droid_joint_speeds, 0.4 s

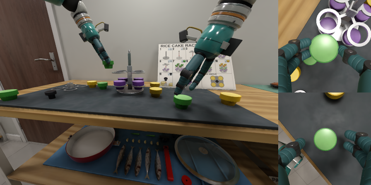R joints 139 83 -118 133 -92 48 -54, 441 -172 78, 28 23 -93, 65 -76 0, 69, tips 0 -44 146, 12 43 147, -12 42 147. L joints 119 49 -85 58 -57 72 -134, 663 89 154, 11 -44 -89, -97 -25 0, 45, tips 0 31 145, 12 -31 147, -12 -30 146. Torso joints 417. Camera 194 -10 143, 95 -10 -30, -11 -99 0

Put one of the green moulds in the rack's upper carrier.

[0.00, 0.00, 0.00, 0.00, 0.00, 0.00, 0.01, 0.45, 0.000, 0.000, 0.000, 0.000, 0.000, 0.000, 0.000, 0.000, 0.000, 0.02, -0.44, 0.05, -0.44, -0.01, 0.08, -0.14, 0.76, 0.000, 0.000, 0.000, 0.000, 0.000, 0.000, 0.000, 0.000, 0.000, 0.000]
